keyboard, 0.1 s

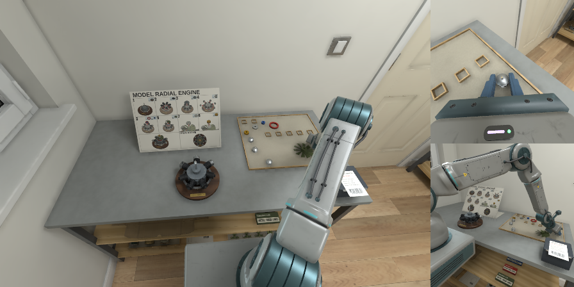R 542 743 689, 42 64 64, 84 0 -55, 29. Base. Head -5 48. Camera 768, 0 74 67, 100 0 0

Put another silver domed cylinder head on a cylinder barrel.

> a1 r4 x29
